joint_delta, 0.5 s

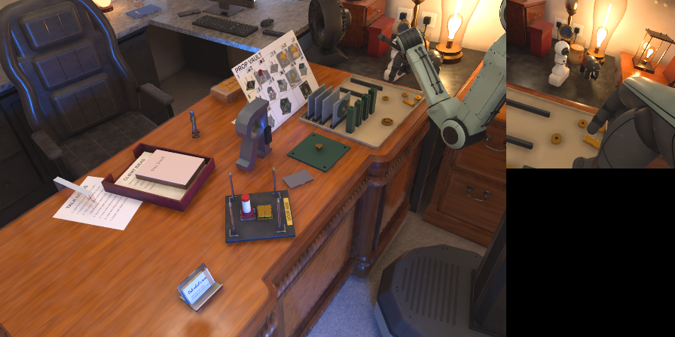R joints 43 7 122 -30 -97 65, 392 -410 182, 30 -15 -94, -40 -91 2, 22, tips 20 28 148, 20 85 150, 8 53 89, -13 49 79. Torso joints 668. Base. Camera 272 1117 983, 35 -68 -65, -92 -40 -8

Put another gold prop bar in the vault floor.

R610563403509509459494t500504500i500496501m500500501r500499501 B500500500
